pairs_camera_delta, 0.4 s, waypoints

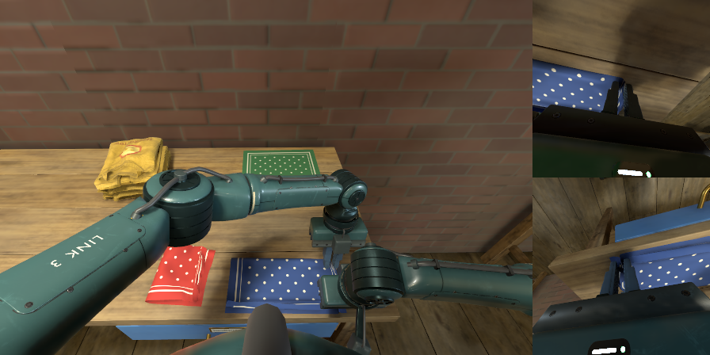R 152 260 499, 0 60 80, -100 1 0, 11. L 153 200 566, 1 85 52, 100 -1 0, 11. Base. Head 0 42. Camera 1362, 0 -74 -67

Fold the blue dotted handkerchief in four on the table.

R: position x=-4 y=+2 z=+2 rotation rx=-0.1 ry=+0.4 rz=-0.1 grip=-5 | L: position x=-5 y=+2 z=+2 rotation rx=-0.4 ry=-0.1 rz=+0.1 grip=-5 | head pan=+0.0 tilt=+0.2
